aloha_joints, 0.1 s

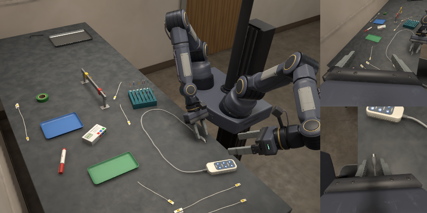R joints -37 53 7 114 57 7 73, 307 178 28, -2 57 -82, 100 3 0, 38. L joints 62 25 20 58 36 95 62, 464 490 322, 51 -70 -50, -86 -43 -27, 110. Torso joints 525. Base. Camera 1055 897 990, -45 -64 -62, -83 55 3
[1.077, 0.443, 0.352, 1.011, 0.631, 1.650, 1.083, 1.00, -0.645, 0.926, 0.121, 1.992, 0.992, 0.130, 1.273, 0.35, 0.525, 0.000, 0.000, 0.000]

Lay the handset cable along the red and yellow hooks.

[1.077, 0.443, 0.352, 1.012, 0.631, 1.650, 1.083, 1.00, -0.629, 0.963, 0.145, 1.971, 0.994, 0.107, 1.258, 0.35, 0.525, 0.000, 0.000, 0.000]
